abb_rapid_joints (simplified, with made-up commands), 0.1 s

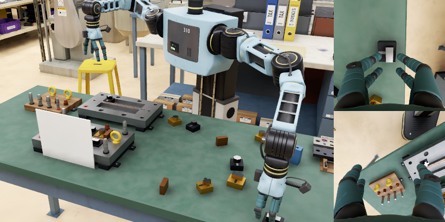R joints 64 111 -57 129 -78 91 111, 303 -420 218, 0 0 -100, 0 100 0, 112, tips 19 -66 131, 19 66 131, -19 66 131, -19 -66 131. L joints 82 84 -104 58 -78 71 -5, 368 664 49, -1 -1 -100, 92 40 -1, 31, tips 18 24 131, 19 -24 131, -19 -23 131, -19 23 131. Torso joints 741. Base. Camera 1051 1060 717, -56 -70 -44, -78 62 1
T_ROB_R: MoveAbsJ [64.2,111.4,-57.0,129.2,-77.7,90.8,110.5], v10, fine, tool0;
T_ROB_R: g_MoveTo 111.7;
T_ROB_R: Set_thumb [18.6,-65.9,131.1];
T_ROB_R: Set_index [18.6,65.8,131.2];
T_ROB_R: Set_middle [-18.6,65.7,131.2];
T_ROB_R: Set_ring [-18.6,-65.7,131.2];
T_ROB_L: MoveAbsJ [81.9,83.8,-104.1,57.8,-78.3,71.3,-4.6], v10, fine, tool0;
T_ROB_L: g_MoveTo 31.3;
T_ROB_L: Set_thumb [18.2,23.8,131.4];
T_ROB_L: Set_index [18.6,-23.7,131.5];
T_ROB_L: Set_middle [-18.6,-23.5,130.9];
T_ROB_L: Set_ring [-18.6,23.4,131.0];
Set_torso [741.0];
Set_base [0.0,0.0,0.0];

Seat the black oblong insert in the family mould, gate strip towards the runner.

T_ROB_R: MoveAbsJ [64.2,111.6,-57.0,129.3,-77.6,90.8,110.5], v10, fine, tool0;
T_ROB_R: Set_thumb [18.6,-65.8,131.2];
T_ROB_R: Set_index [18.6,65.7,131.2];
T_ROB_L: MoveAbsJ [79.5,82.7,-105.0,56.4,-76.2,68.6,-5.5], v100, fine, tool0;
T_ROB_L: g_MoveTo 31.5;
T_ROB_L: Set_thumb [18.2,24.2,131.0];
T_ROB_L: Set_middle [-18.6,-22.9,131.3];
T_ROB_L: Set_ring [-18.6,22.8,130.9];
